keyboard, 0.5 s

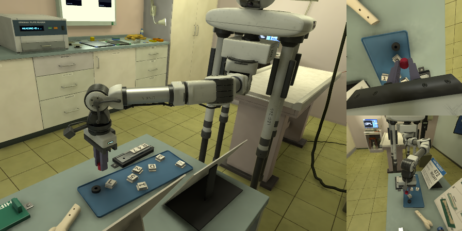R -191 474 643, -1 100 1, -72 -1 70, 22. Camera 552, 3 41 91, 100 -8 0

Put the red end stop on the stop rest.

> a12 f25 s35 e1 x11
